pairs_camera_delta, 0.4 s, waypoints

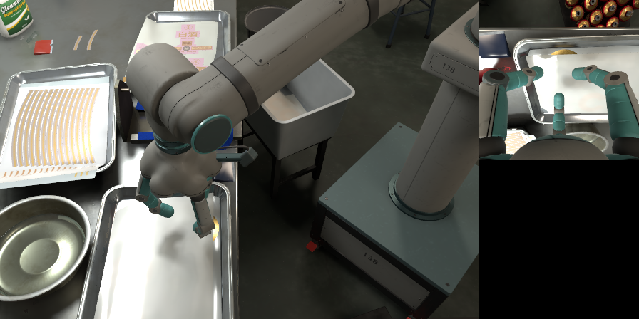R -88 88 736, 1 64 76, -49 67 -56, 57, tips 0 -41 178, 32 18 177, -32 18 177. Camera 1428, 0 -65 -76

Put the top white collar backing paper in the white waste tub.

position x=-2 y=+4 z=+2 rotation rx=-0.2 ry=-0.3 rz=+0.0 grip=+8 thumb thumb_x=+0 thumb_y=-1 thumb_z=+1 index index_x=+5 index_y=+3 index_z=+2 middle middle_x=-5 middle_y=+3 middle_z=+2
